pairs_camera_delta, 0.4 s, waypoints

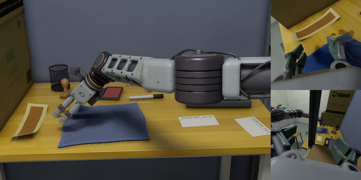R 717 -258 1140, -95 28 -16, -22 -20 96, 112. L -231 70 1192, -66 61 45, 25 -38 89, 74. Camera 580, -3 -92 -38

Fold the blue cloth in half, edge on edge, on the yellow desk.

R: position x=+0 y=+0 z=+0 rotation rx=+0.1 ry=+0.0 rz=+0.1 | L: position x=+36 y=-45 z=+54 rotation rx=+1.1 ry=+3.7 rz=+2.8
